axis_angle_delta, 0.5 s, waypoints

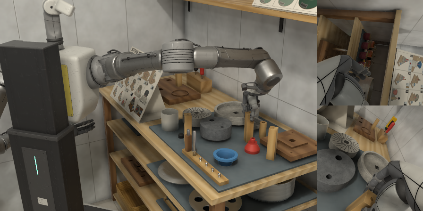R 187 -769 922, 0 0 -100, 88 47 0, 23, tips 15 29 134, 26 68 135, 7 68 135, -11 43 67. L 294 62 749, 20 -85 49, -84 11 53, 104, tips 9 10 133, 25 -112 135, 6 -113 135, -11 -113 131. Base. Camera -1194 -910 1520, 87 33 -37, 34 -94 -3

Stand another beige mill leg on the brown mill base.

right position: 4.4 3.6 5.4; rotation: -0.03 0.02 1.00 4.3; gripper: 0.8; thumb: 0.2 2.2 -0.6; index: -0.2 -1.2 -0.4; middle: -0.1 -1.2 -0.5; ring: 0.0 0.2 -0.6
left position: 0.0 0.0 0.0; rotation: 0.91 0.42 -0.01 0.1; thumb: 0.0 0.0 0.0; index: 0.0 0.0 0.0; middle: 0.0 0.0 0.0
